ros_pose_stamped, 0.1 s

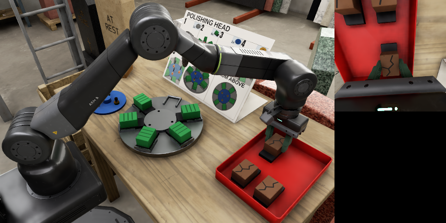R 632 -392 40, -1 0 -100, -4 100 0, 44. Base. Camera 67 -642 631, 44 63 -64, 79 -61 -6
pose: {position: {x: 0.6317, y: -0.3919, z: 0.0396}, orientation: {x: 0.020, y: -1.000, z: 0.000, w: 0.005}}
gripper: {position: 0.0435}
base: {forward: 0.0000, left: 0.0000, turn_left: 0.000}

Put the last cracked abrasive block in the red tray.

pose: {position: {x: 0.6315, y: -0.3918, z: 0.0391}, orientation: {x: 0.020, y: -1.000, z: 0.001, w: 0.003}}
gripper: {position: 0.0635}
base: {forward: -0.0001, left: 0.0001, turn_left: 0.000}
